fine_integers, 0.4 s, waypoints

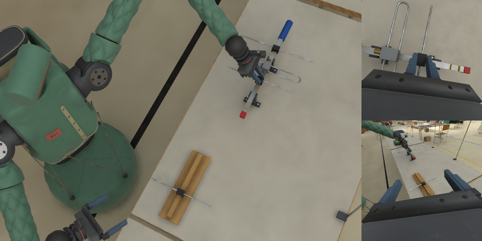R 628 -55 356, 10 96 -28, 98 -5 17, 110. L 544 770 131, 53 20 -82, 35 -94 0, 23. Camera 1120 -39 1872, -35 22 -91, 67 74 -8
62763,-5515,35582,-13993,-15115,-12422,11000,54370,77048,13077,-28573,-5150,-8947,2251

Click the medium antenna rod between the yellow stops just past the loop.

62774,-5509,35575,-13983,-15113,-12436,11000,54226,76988,12669,-28565,-5137,-8951,39
